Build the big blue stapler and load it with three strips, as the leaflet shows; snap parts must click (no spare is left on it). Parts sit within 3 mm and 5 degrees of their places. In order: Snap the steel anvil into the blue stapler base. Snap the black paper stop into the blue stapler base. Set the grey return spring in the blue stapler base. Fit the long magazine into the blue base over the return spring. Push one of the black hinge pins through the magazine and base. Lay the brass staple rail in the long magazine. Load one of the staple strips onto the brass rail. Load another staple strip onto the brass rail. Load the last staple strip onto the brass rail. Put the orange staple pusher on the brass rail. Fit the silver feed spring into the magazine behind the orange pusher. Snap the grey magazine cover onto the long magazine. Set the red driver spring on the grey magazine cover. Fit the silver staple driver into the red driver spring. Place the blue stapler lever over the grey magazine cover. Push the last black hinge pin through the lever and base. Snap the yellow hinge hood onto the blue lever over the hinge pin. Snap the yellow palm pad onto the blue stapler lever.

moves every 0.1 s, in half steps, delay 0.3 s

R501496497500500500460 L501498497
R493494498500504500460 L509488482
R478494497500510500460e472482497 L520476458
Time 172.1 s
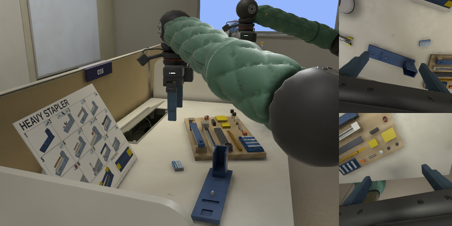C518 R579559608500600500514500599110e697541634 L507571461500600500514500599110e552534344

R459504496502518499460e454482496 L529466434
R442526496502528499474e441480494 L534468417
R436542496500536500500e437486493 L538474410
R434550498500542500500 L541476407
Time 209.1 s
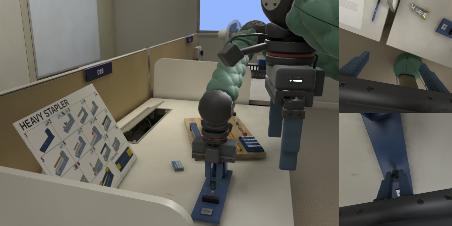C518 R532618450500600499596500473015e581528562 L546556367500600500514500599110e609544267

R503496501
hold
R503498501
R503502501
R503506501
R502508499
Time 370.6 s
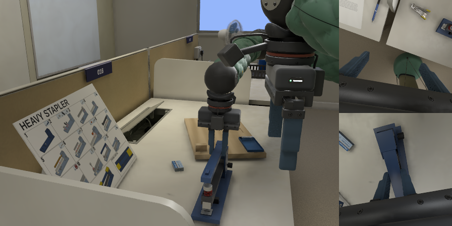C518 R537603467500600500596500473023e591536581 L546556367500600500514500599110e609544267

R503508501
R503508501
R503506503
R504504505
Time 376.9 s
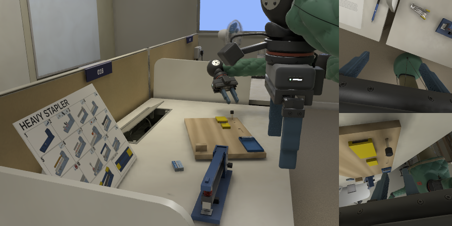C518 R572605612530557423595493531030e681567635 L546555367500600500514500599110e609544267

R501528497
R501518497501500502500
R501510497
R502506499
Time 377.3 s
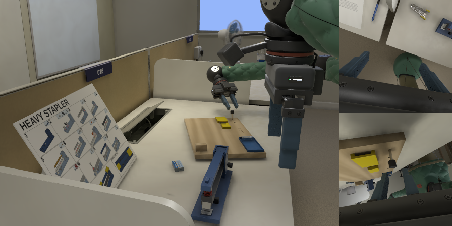C518 R572614612530557423594494532030e680569635 L546555367500600500514500599110e609544267

hold
R501498497
R501496497500500500470
hold
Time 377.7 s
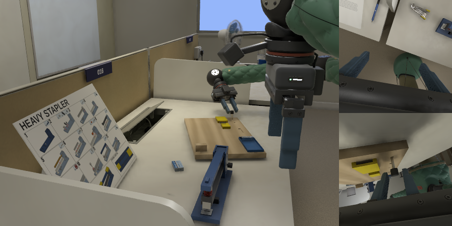C518 R572617612530557423594495532030e680569635 L546555367500600500514500599110e609544267

hold
hold
hold
hold
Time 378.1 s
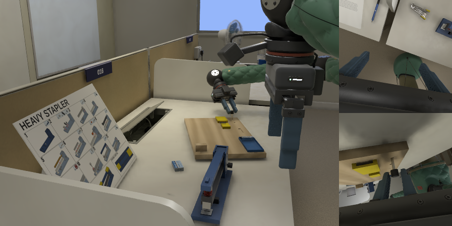C518 R571617612530557423594495532014e680569635 L546555367500600500514500599110e609544267

R499474498
R501452496e489488499
R507438477506496506500
R516436451510492511500
R515446424514490517500
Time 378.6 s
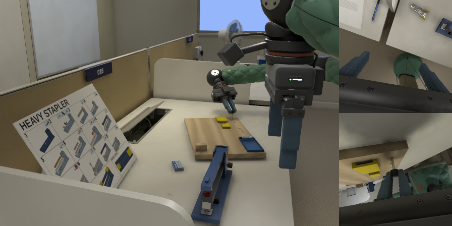C518 R571613612530557423594495532014e680568635 L546556367500600500514500599110e609544267

R510458408517488520500
R504470402520488523500
R503480405520486523500
R503486406521486525500
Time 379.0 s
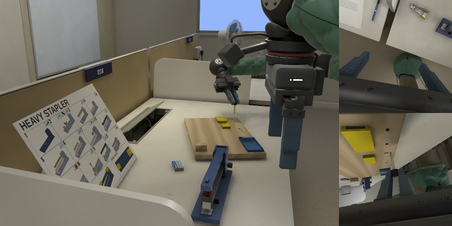C518 R573603603529564429593499537014e684566636 L546556367500600500514500599110e609544267

R501486411521486525500
R499488414521486525500e480488498 Le495500504
R498492416521486525500
R497492419521486525500
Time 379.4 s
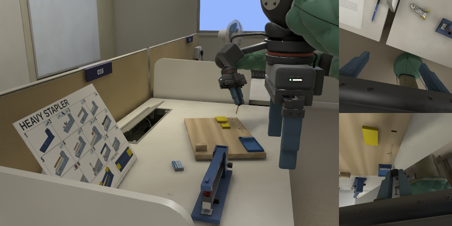C518 R574599583523579443588508547014e686564636 L546556367500600500514500599110e609544267

R498494423521486525500
R497496425521486525500
R497496425521486525500
R497496425521486525500e453490492
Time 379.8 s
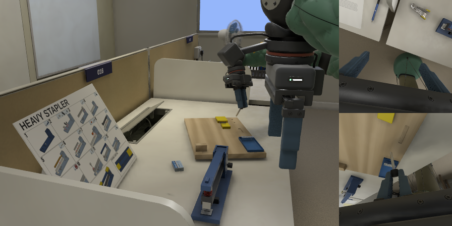C518 R573598563511591460579516559014e681562635 L546556367500600500514500599110e609544267

R495496426520486523500e449484491
R494498424521486525500
R494498424521486525500
R494500424521486525500
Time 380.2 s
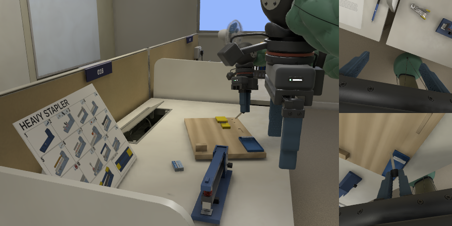C518 R572597547498597476569519570014e673560634 L546556367500600500514500599110e609544267

R494500422523484524500
R493502420523484524500
R493502420521486525500e412486469
R493504418521486525500e406482463
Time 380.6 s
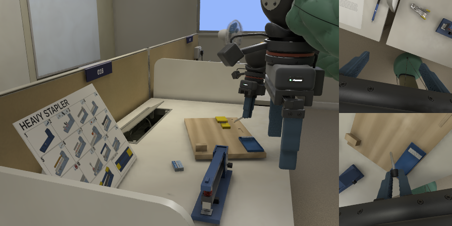C518 R570598531482598490558519580014e659558631 L546556367500600500514500599110e609544267

R491504415521486525500e394486452
R490506411521486525500e387488444
R489510409521486525500e381490431
R488516403521486525500e372494417
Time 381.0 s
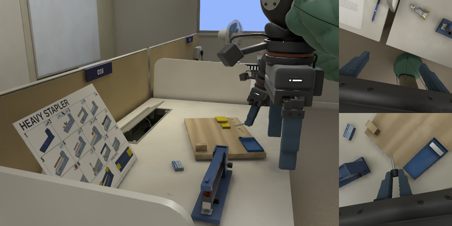C518 R568599513465593503545514588014e639554623 L546556367500600500514500599110e609544267

R487522401520486523500e374494410
R486528412517488520500
R487532427514490517500
R490534455508494512500
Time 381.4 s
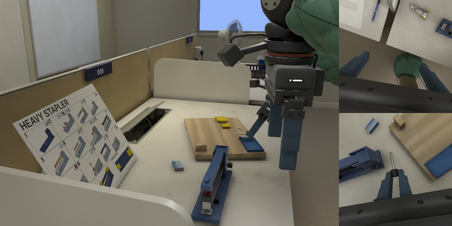C518 R564602493448585513534507594014e613551607 L546556367500600500514500599110e609544267

R491532478504496507500
R492518494
R494504500501498502500
R496498501
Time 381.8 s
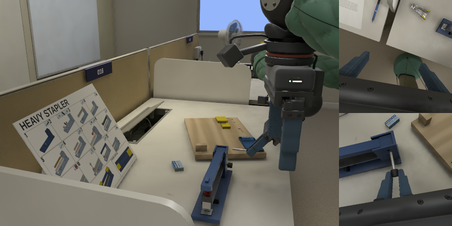C518 R561610479439577517528501596014e599554594 L546556367500600500514500599110e609544267

hold
hold
hold
hold
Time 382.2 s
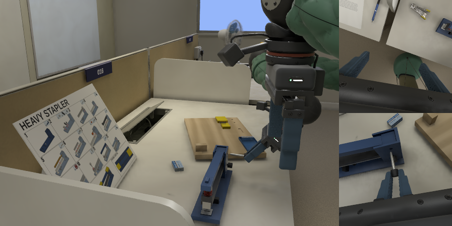C518 R560612479438576517527501596014e598555594 L546556367500600500514500599110e609544267

hold
R503498503
R504498505
hold
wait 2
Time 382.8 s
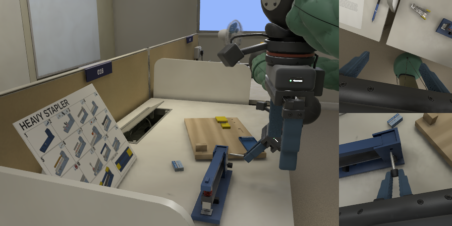C518 R560612479438576517527501596014e599555594 L546556367500600500514500599110e609544267

R501498502
R497498503
R493498504
R491498505
R491498505
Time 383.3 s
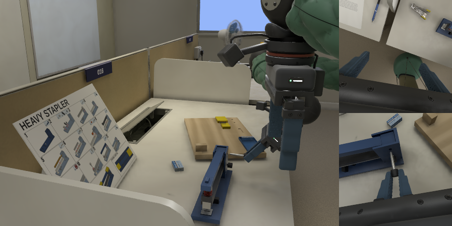C518 R559612479438576517527501596014e599555595 L546556367500600500514500599110e609544267

R490496503
R490496503500500500500
R491498505
R491498505
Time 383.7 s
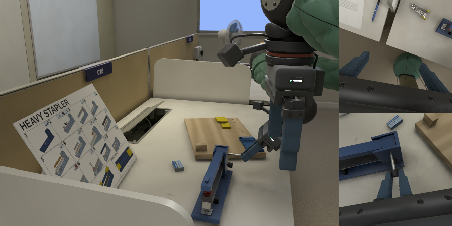C518 R557612480438576517527501596014e600555595 L546556367500600500514500599110e609544267

R491498505
R491496505
R491498505
R491498505
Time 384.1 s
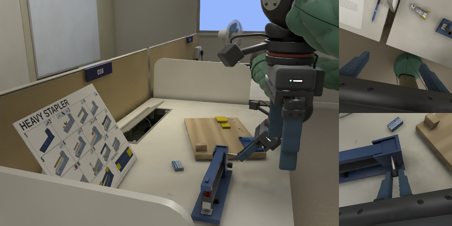C518 R555612481438576517527501596014e600555596 L546556367500600500514500599110e609544267

R490498503
R490496503
R491496505
R491498505
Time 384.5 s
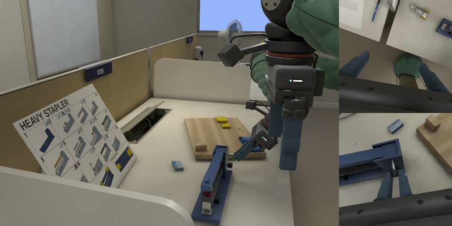C518 R553612481438576517527501596014e600555596 L546556367500600500514500599110e609544267

R491498505
R491498505
R491498505
R490498503
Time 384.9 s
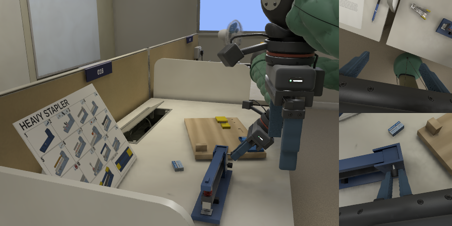C518 R550612482438576517527501596014e601555597 L546556367500600500514500599110e609544267

R493498504
R497498503
R503498501
hold
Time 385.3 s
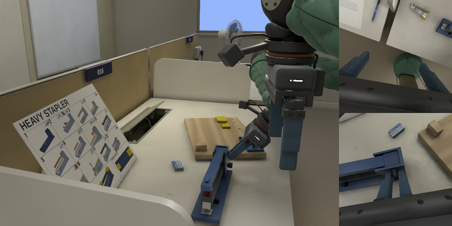C518 R548612483438576517527501596014e601555597 L546556367500600500514500599110e609544267

hold
hold
hold
hold
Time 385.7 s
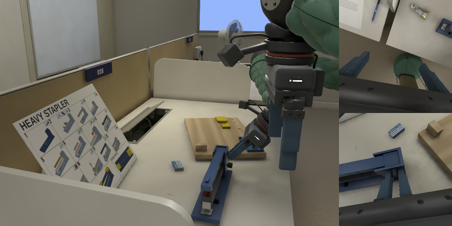C518 R548612483438576517527501596014e601555597 L546556367500600500514500599110e609544267

R501498502
R499498503499500498512
hold
hold
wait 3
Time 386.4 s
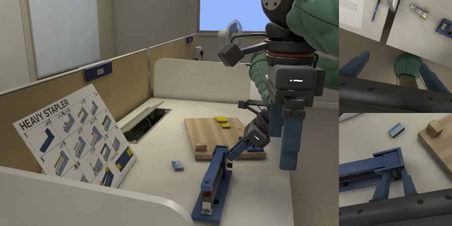C518 R548612483439577517527500596026e601555597 L546556367500600500514500599110e609544267

R509480501
R518460505500502500536
R518448530497508497500
R510446564494514494500
R506456590489518493500
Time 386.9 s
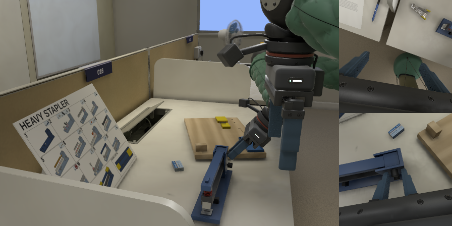C518 R549609483438577517527501596026e601555597 L546556367500600500514500599110e609544267

R506466603489522491500
R509478604488524489500e582506560
R507482607488526489500e586506558
R507488607488528489500e584508553
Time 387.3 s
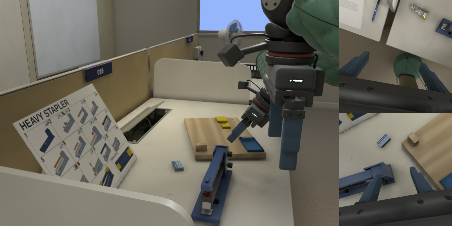C518 R551599500445581519539505592062e617551610 L546556367500600500514500599110e609544267

R507492607486530488500e582512547
R508494603486530488500
R508496603486530488500
R508498596487530487500
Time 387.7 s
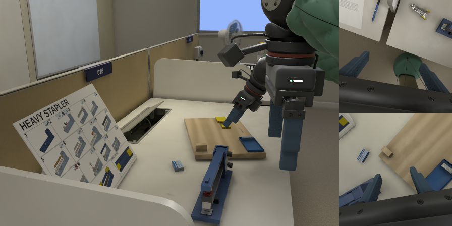C518 R552597519455587521555509583062e632552619 L546556367500600500514500599110e609544267

R507500594487530487500
R507500594486530488500
R507502594486530488500e554508518
R507504594488530489500e549508516
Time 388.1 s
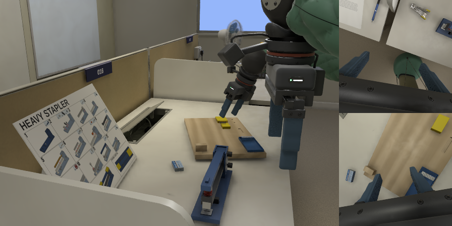C518 R554597543470593519575511565062e652556628 L546556367500600500514500599110e609544267

R508504596488530489500e546508512
R507506594486530488500
R507508599486530488500
R507512601487528487500
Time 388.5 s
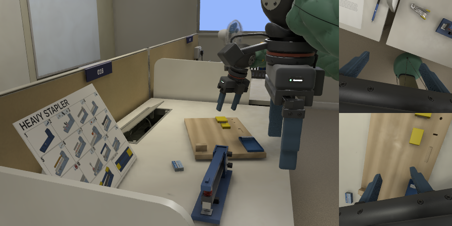C518 R555598561480597515587510548062e662557632 L546556367500600500514500599110e609544267

R507518601488526489500
R507520599488526489500
R506524597491524490500e518504503
R506530584491520492500
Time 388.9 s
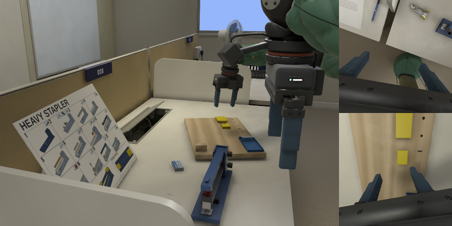C518 R557601585493600507597505525062e675561634 L546556367500600500514500599110e609544267

R504534572494516494500
R505536547497510497500
R502532525497506499500
R502518508
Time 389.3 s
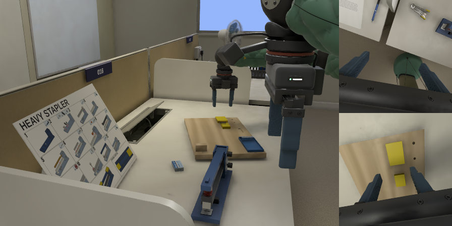C518 R558608604500600500600500510062e680562635 L546556367500600500514500599110e609544267

hold
hold
hold
hold
